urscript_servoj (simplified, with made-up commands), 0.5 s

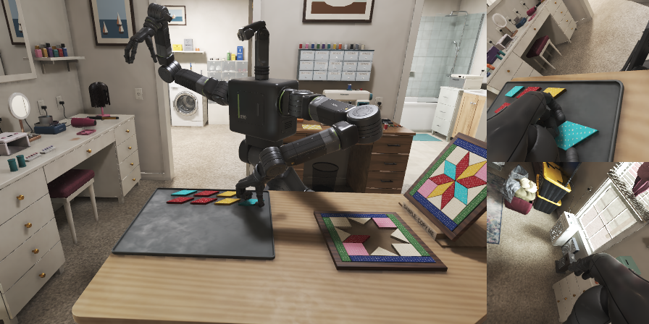R joints 133 69 -67 96 95 -116 29, 343 -394 474, 0 0 -100, 100 0 0, 96, tips 15 -12 123, 21 106 124, 4 106 125, -13 107 122, -28 104 102. L joints 91 70 -112 113 118 -50 -70, 339 239 3, 0 0 -100, 9 100 0, 26, tips 16 -18 106, 16 -76 108, 6 -43 74, -10 -40 66, -21 -39 59. Torso joints 291. Base. Camera 1059 851 514, -69 -63 -35, -67 74 1
right: servoj([2.3232, 1.2002, -1.1774, 1.6795, 1.6509, -2.0193, 0.5031])
right: rq_move(0)
right: set_thumb([0.015, -0.012, 0.123])
right: set_index([0.021, 0.106, 0.124])
right: set_middle([0.004, 0.106, 0.125])
right: set_ring([-0.013, 0.107, 0.122])
right: set_little([-0.028, 0.104, 0.102])
left: servoj([1.5945, 1.2279, -1.9589, 1.9721, 2.0553, -0.8701, -1.2291])
left: rq_move(185)
left: set_thumb([0.016, -0.018, 0.106])
left: set_index([0.016, -0.076, 0.108])
left: set_middle([0.006, -0.043, 0.074])
left: set_ring([-0.010, -0.040, 0.066])
left: set_little([-0.021, -0.039, 0.059])
set_torso([0.291])
set_base([0.000, 0.000, 0.0000])

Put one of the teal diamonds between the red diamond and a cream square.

left: servoj([1.5948, 1.2277, -1.9587, 1.9724, 2.0547, -0.8699, -1.2281])
left: rq_move(199)
left: set_thumb([0.016, -0.022, 0.107])
left: set_index([0.017, -0.069, 0.107])
left: set_middle([0.006, -0.044, 0.073])
left: set_little([-0.021, -0.039, 0.058])
set_base([0.000, 0.000, 0.0001])
